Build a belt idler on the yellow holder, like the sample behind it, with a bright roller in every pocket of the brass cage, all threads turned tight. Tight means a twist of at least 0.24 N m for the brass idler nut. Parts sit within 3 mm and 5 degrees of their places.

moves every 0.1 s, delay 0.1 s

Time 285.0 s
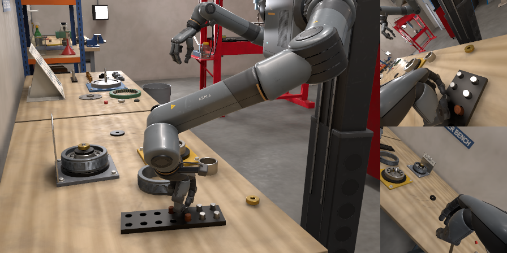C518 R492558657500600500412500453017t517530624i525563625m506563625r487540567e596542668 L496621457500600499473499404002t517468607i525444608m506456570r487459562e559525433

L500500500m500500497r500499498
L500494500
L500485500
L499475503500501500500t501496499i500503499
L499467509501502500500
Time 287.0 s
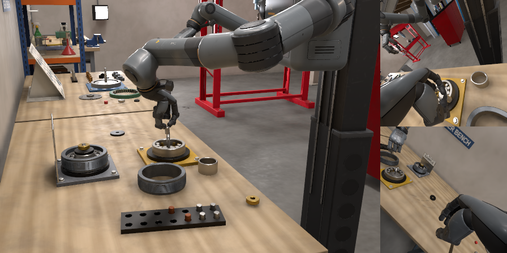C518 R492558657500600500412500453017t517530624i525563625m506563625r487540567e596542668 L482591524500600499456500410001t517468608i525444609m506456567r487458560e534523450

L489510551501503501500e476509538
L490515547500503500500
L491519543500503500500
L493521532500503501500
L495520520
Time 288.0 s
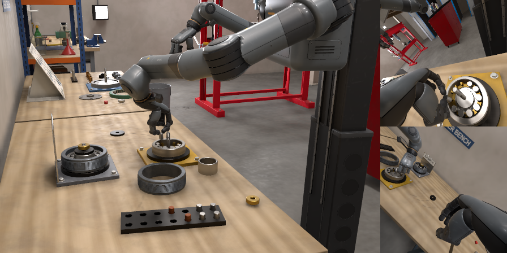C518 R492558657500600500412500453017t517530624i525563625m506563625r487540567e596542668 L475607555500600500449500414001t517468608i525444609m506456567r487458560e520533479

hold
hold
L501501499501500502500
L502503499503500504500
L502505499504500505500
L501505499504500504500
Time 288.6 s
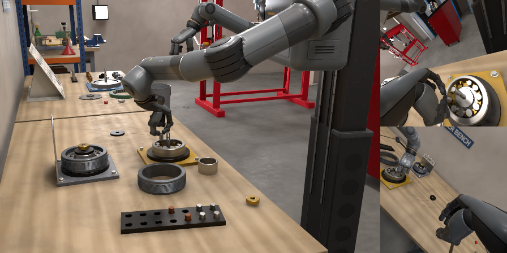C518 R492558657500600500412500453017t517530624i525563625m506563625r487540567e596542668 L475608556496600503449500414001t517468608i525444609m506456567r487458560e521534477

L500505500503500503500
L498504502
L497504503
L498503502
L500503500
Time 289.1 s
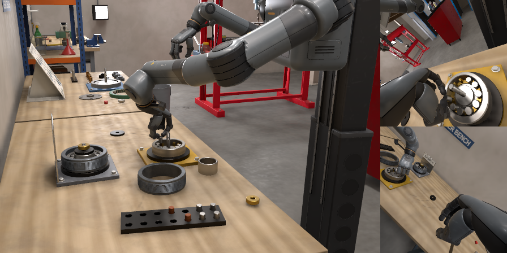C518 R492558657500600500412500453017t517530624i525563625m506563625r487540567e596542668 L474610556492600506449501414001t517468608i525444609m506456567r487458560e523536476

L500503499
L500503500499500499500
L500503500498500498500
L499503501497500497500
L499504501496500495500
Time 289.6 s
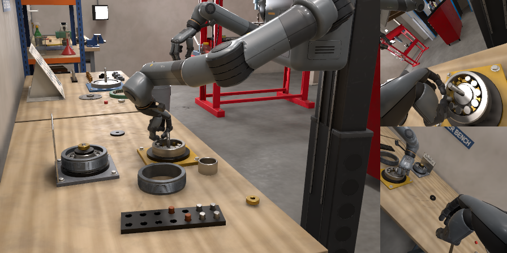C518 R492558657500600500412500453017t517530624i525563625m506563625r487540567e596542668 L474612556494600504449501414001t517468608i525444609m506456567r487458560e522536478

L500504501496500495500
L500502501
hold
hold
hold
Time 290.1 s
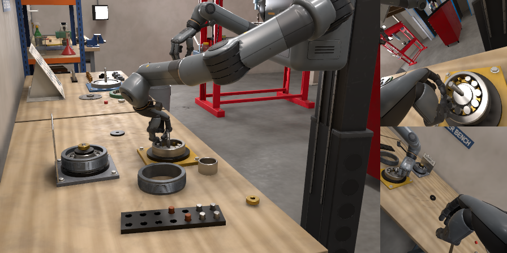C518 R492558657500600500412500453017t517530624i525563625m506563625r487540567e596542668 L474613556499600500449500414001t517468608i525444609m506456567r487458560e521536482

L500500500t500498499i500501500
Lt500499500
Lt500501500i500499500
Lt500502500i500498500
Lt500503500i500497500
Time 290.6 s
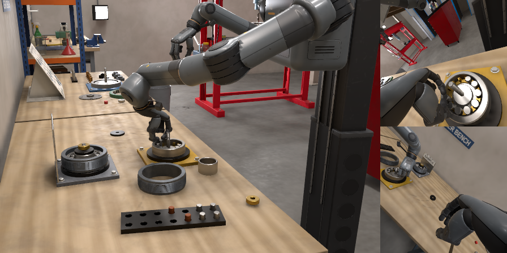C518 R492558657500600500412500453017t517530624i525563625m506563625r487540567e596542668 L474613556499600500449500414002t517468608i525444609m506456567r487458560e521536482

Li500495500m500500503r500501503
Lt500501500m500500506r500501505
Lm500500506r500501505
Lt500499500m500500504r500500504
Lm500500502
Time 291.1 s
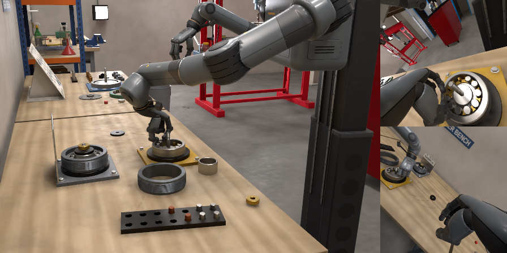C518 R492558657500600500412500453017t517530624i525563625m506563625r487540567e596542668 L474613556499600500449500414006t517470608i525438609m506456573r487460565e521536482

Lm500500502
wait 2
L500492499t500503500i500497500e498493496
L501482498
L503473490
L506469479500501500500
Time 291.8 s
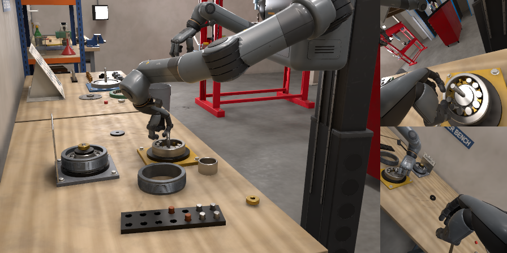C518 R492558657500600500412500453017t517530624i525563625m506563625r487540567e596542668 L474611556499600500449500414007t517471608i525437609m506456575r487459566e520534481

L510469465
L514474455500501500500e514484456
L516480450500501499500
L516484447500502499500
L516489446
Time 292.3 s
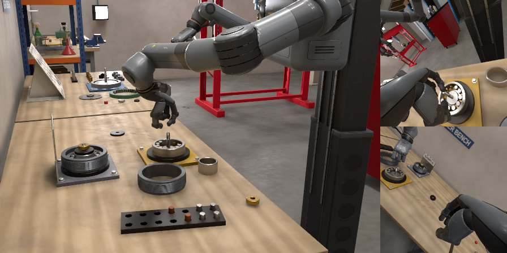C518 R492558657500600500412500453017t517530624i525563625m506563625r487540567e596542668 L479596540498600500448499414010t517472608i526435609m506456575r487459566e526526460

L516492446e527487465
L516495445500501499500e527486469
L517497445e529487472
L517500446500502499500e529489476
L516502446e528488479
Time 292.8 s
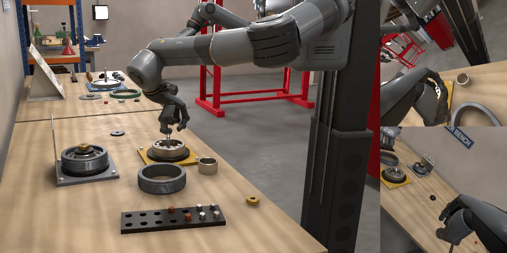C518 R492558657500600500412500453017t517530624i525563625m506563625r487540567e596542668 L488591511499600500446500416010t517472608i526435609m506456575r487459566e542519441

L516505445
L516506446500501499500
L516509446
L516512447499501500500
L516516448499501500500e519493492
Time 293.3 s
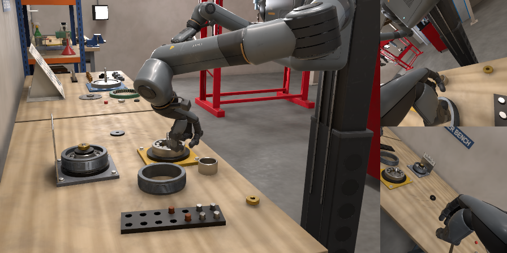C518 R492558657500600500412500453017t517530624i525563625m506563625r487540567e596542668 L497593479499600501445500417010t517472608i526435609m506456575r487459566e557514432

L515519450500501500500e513496495
L513525454500501500500
L511530461499502500500
L509532472
L505528483
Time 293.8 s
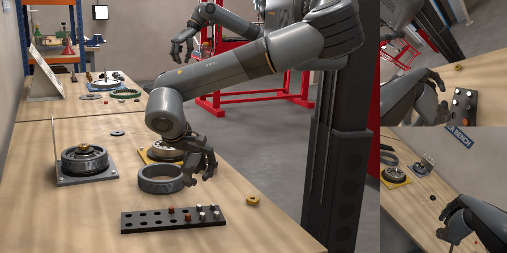C518 R492558657500600500412500453017t517530624i525563625m506563625r487540567e596542668 L505603456499600501443500418010t517472608i526435609m506456575r487459566e564514429

L502522492
L501517497
L500509500
hold
L500499500500500500500
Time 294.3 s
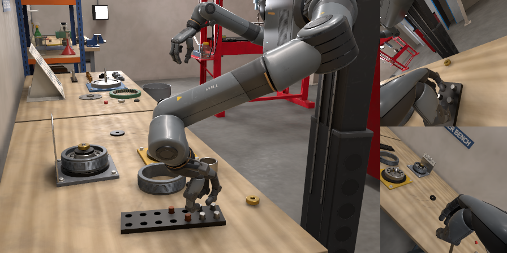C518 R492558657500600500412500453017t517530624i525563625m506563625r487540567e596542668 L507616449500600500442500419010t517472608i526435609m506456575r487459566e562520431

hold
L500500500
L501505501
L501510501
L501511501
L500510500
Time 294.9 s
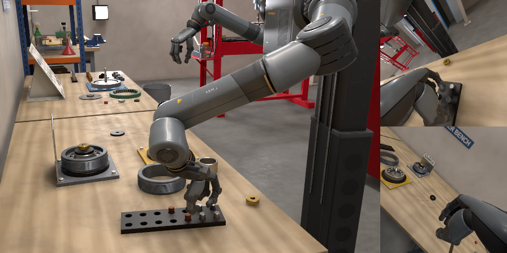C518 R492558657500600500412500453017t517530624i525563625m506563625r487540567e596542668 L507618449500600500442500419010t517472608i526435609m506456575r487459566e562521431

L500508500
L500505500
L500502500
L500501500
hold
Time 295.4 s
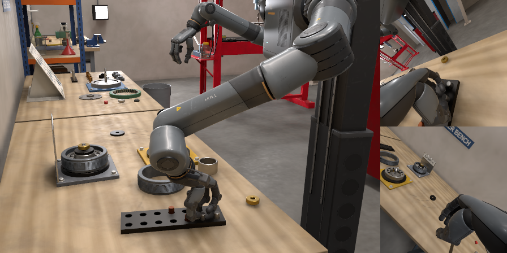C518 R492558657500600500412500453017t517530624i525563625m506563625r487540567e596542668 L507621449500600500442500419010t517472608i526435609m506456575r487459566e561524432

Lt500495500i499505500
hold
Li499505500
Li499505500
Lt500504500i499505500
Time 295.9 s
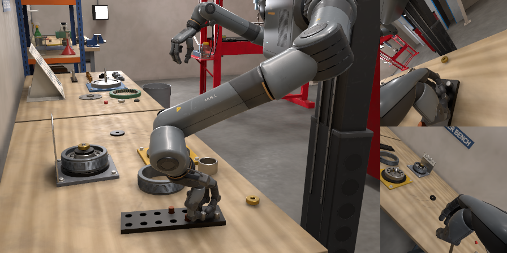C518 R492558657500600500412500453017t517530624i525563625m506563625r487540567e596542668 L507621449500600500442500419004t517468608i525440609m506456575r487459566e561524432

Lt500502499i500502499m500500499
Lt501499498i500501498m500500497r500500498
Lt501497498r500500497
Lt501495499i500502499m500500497
Lm500500497r500500497
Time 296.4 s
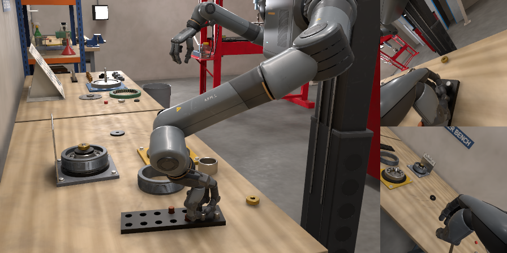C518 R492558657500600500412500453017t517530624i525563625m506563625r487540567e596542668 L507621449500600500442500419003t517469607i525443608m506456573r487459565e561524432

Lm500500497r500500497
Lt500497499i500503499m500500497
Lm500500497r500499498
L500495500
L500488500
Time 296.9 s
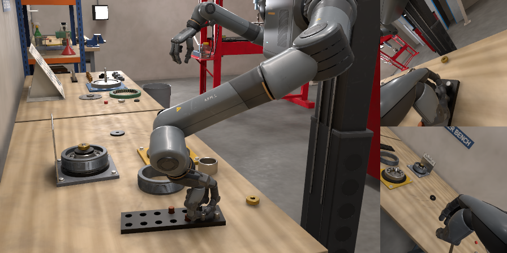C518 R492558657500600500412500453017t517530624i525563625m506563625r487540567e596542668 L507621449500600500442500419002t517468607i525443609m506456568r487459561e561524432

L500477502500501500500e502485495
L499467506500502500500e503480494
L497460514500503500500e505479494
L495459524500503500500e503481496
L492461534500504499500
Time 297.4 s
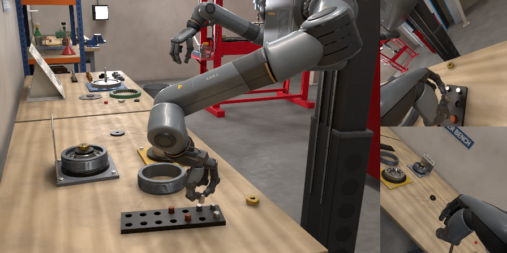C518 R492558657500600500412500453017t517530624i525563625m506563625r487540567e596542668 L506608452499600500440499420002t517468607i525443609m506456567r487458560e563515429

L489466540500504499500
L488472545501505499500
L487478548501504500500
L488483550500504500500
L487486552500504500500e474504512
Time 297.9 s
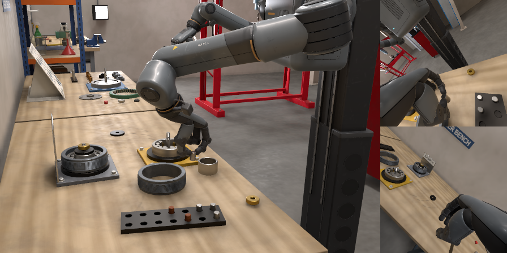C518 R492558657500600500412500453017t517530624i525563625m506563625r487540567e596542668 L501591474499600500434500425002t517468607i525443609m506456567r487458560e558512431

L487489552500504500500
L487492552500504500500
L487495553501504500500
L486497553501504500500
L486499553500504500500e468510529
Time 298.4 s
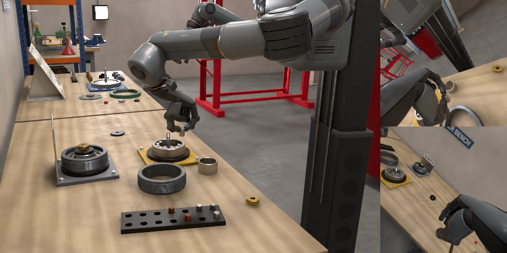C518 R492558657500600500412500453017t517530624i525563625m506563625r487540567e596542668 L493586502500600500429500430002t517468607i525443609m506456567r487458560e543517440

L487502553500504500500e468509533
L487505553500505501500e470509536
L487507553501504501500e472510539
L487510552501504501500e474510543
L487514551500504501500e478511546
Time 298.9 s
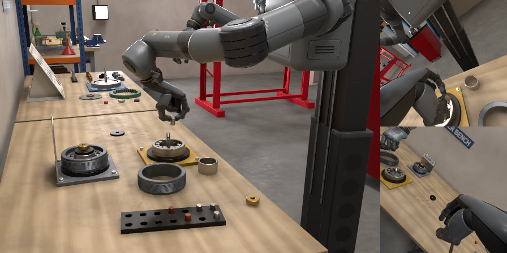C518 R492558657500600500412500453017t517530624i525563625m506563625r487540567e596542668 L486588531500600500423500436002t517468607i525443609m506456567r487458560e526522459

L488519549500504501500e481511549
L488524545501504501500e486511549
L491526535501503501500
L494526523500503501500
L496523511
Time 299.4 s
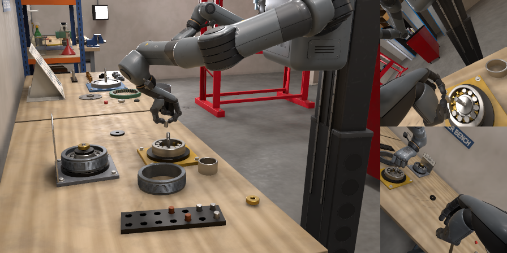C518 R492558657500600500412500453017t517530624i525563625m506563625r487540567e596542668 L480597554500600500419500441002t517468607i525443609m506456567r487458560e517528484

L498518504
L500512500
hold
hold
hold
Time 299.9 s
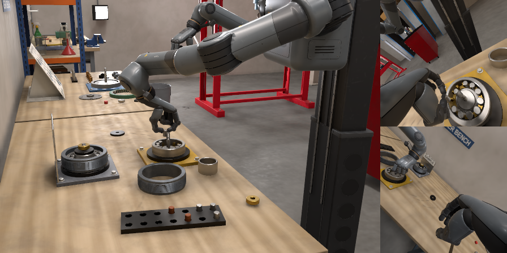C518 R492558657500600500412500453017t517530624i525563625m506563625r487540567e596542668 L479607559500600500418500443002t517468607i525443609m506456567r487458560e518532491

L500500500
hold
L500502498502500501500
L500503496504500501500
L501504496505500501500
L501505498504500501500
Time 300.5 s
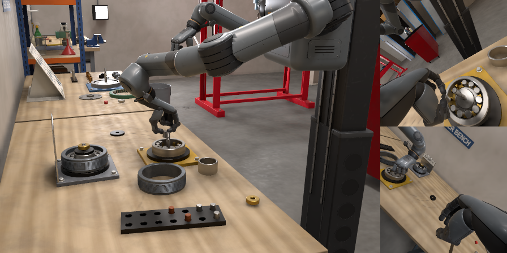C518 R492558657500600500412500453017t517530624i525563625m506563625r487540567e596542668 L479607558498600503418500443002t517468607i525443609m506456567r487458560e518533489

L500506499503500501500
L500506500503501501500
L500505501502500501500
L499504503
L499503503
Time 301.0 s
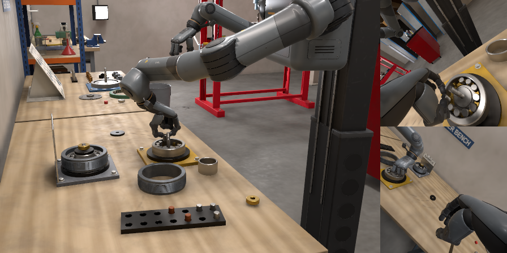C518 R492558657500600500412500453017t517530624i525563625m506563625r487540567e596542668 L479610558497600509418502443002t517468607i525443609m506456567r487458560e519535488

L499503502
L500503501
L500503500
L500503500499500500500
L500503500498500499500
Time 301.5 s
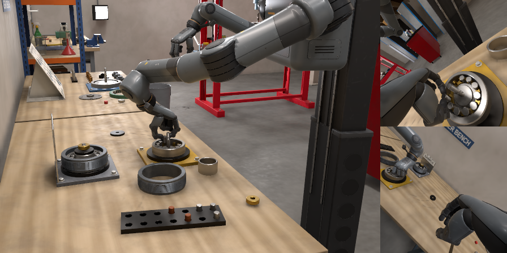C518 R492558657500600500412500453017t517530624i525563625m506563625r487540567e596542668 L478612559496600509418502443002t517468607i525443609m506456567r487458560e520536489

L500503501496500499500
L500504501494500498500t501498500i500504498
L500505500494500498500
hold
L500500500501500500500
